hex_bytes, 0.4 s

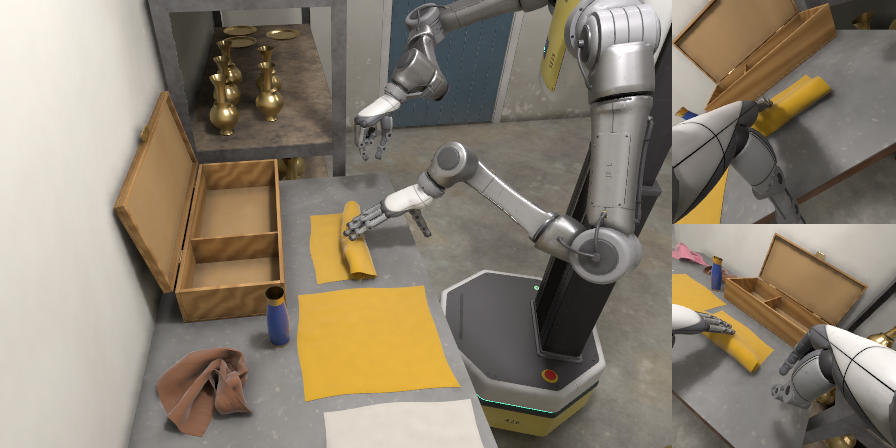R 89 609 1073, -2 98 -19, -94 -9 -33, 7, tips 16 34 134, 16 68 135, 7 47 80, -11 44 71. L 134 722 890, -4 100 -1, 99 4 13, 104, tips 6 29 125, 29 -155 104, 5 -167 109, -19 -158 104. Base. Camera 742, 0 61 79, 100 0 0

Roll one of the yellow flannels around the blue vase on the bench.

800800800800800800EE08008008008008008008008008008008008007FF7BE8107F8801802000800800800800800800800800800800800800800800800
